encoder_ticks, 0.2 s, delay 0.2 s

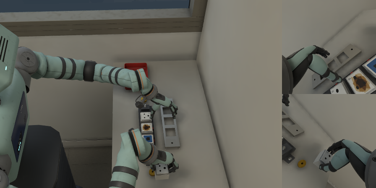R joints 75 45 -56 107 78 -107 105, 559 -97 103, 0 0 -100, 100 -2 0, 40, tips 13 11 104, 19 62 105, 2 64 105. L joints 52 36 -27 100 65 -103 77, 593 146 72, 0 -13 -99, -100 2 0, 76, tips 13 5 104, 18 -84 105, 3 -83 105. Torso joints 204. Base. Camera 445 -577 1011, 6 67 -74, 100 -8 1
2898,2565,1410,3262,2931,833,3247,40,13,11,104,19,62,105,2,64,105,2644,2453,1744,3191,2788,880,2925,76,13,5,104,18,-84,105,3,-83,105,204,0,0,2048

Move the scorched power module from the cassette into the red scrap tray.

2898,2564,1411,3260,2931,833,3246,25,15,34,99,17,47,101,4,55,103,2509,2454,1787,3346,2792,954,2984,77,13,6,104,18,-84,105,3,-84,105,204,0,0,2048
